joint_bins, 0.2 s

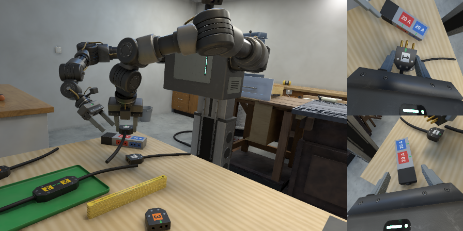R joints 86 38 -108 90 -50 44 -154, 467 -162 75, -41 65 -64, 84 54 0, 84. L joints 98 10 -110 86 -56 30 41, 499 10 115, -29 -33 -90, -76 65 0, 49. Torso joints 732. Base. Camera 988 658 368, -73 -64 -24, -67 74 8

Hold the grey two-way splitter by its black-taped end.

128 128 128 128 128 128 128 194 130 102 114 99 128 149 99 91 128 128 128 128
